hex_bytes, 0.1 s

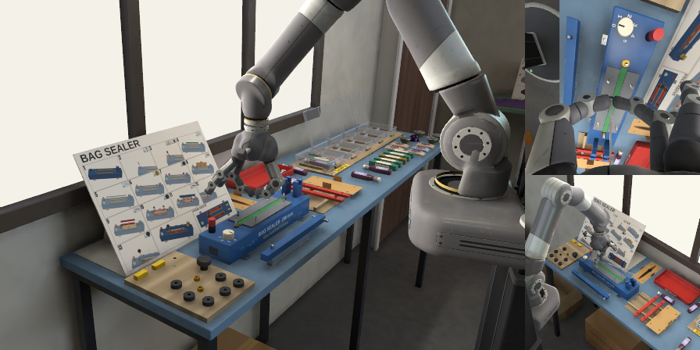R -9 479 1173, -1 100 0, -92 -1 39, 2, tips 0 -15 158, 30 115 165, 0 10 160, -30 115 165. Base. Camera 595, 1 34 94, 100 -3 0

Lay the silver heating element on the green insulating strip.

8B584C8758067F78D6FFF800800800800800800800800800800800800800800800
